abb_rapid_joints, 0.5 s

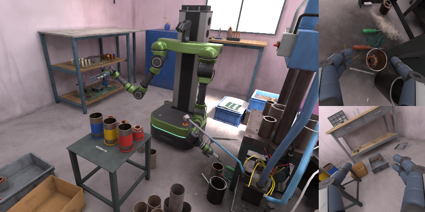R joints 68 22 109 101 -95 62, 480 -599 606, 99 -9 -14, -13 -94 -31, 95, tips 0 -57 146, 12 56 147, -12 56 147. L joints 15 -3 97 -64 -82 -138, 357 477 206, -46 45 -76, 43 87 25, 89, tips 0 54 146, 12 -52 147, -12 -52 147. Torso joints 10. Base. Camera 1446 673 1119, -76 -48 -45, -55 83 4
T_ROB_R: MoveAbsJ [68.3,22.0,109.5,101.1,-94.6,61.8], vmax, fine, tool0;
T_ROB_R: g_MoveTo 95.0;
T_ROB_R: Set_thumb [0.0,-56.5,145.8];
T_ROB_R: Set_index [11.5,55.6,146.6];
T_ROB_R: Set_middle [-11.5,55.6,146.8];
T_ROB_L: MoveAbsJ [15.0,-3.1,96.6,-64.2,-82.3,-138.3], vmax, fine, tool0;
T_ROB_L: g_MoveTo 89.2;
T_ROB_L: Set_thumb [0.0,53.8,146.0];
T_ROB_L: Set_index [11.5,-52.5,146.8];
T_ROB_L: Set_middle [-11.5,-52.5,147.0];
Set_torso [9.8];
Set_base [0.0,0.0,0.0];

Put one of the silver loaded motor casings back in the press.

T_ROB_R: g_MoveTo 95.6;
T_ROB_R: Set_thumb [0.0,-56.7,145.8];
T_ROB_R: Set_index [11.5,55.9,146.5];
T_ROB_R: Set_middle [-11.5,55.5,146.7];
T_ROB_L: MoveAbsJ [5.3,8.7,67.0,-80.0,-85.3,-135.5], vmax, fine, tool0;
T_ROB_L: Set_thumb [0.0,54.0,145.9];
T_ROB_L: Set_index [11.5,-52.8,146.8];
T_ROB_L: Set_middle [-11.5,-52.8,147.0];
Set_base [-0.1,0.0,0.0];
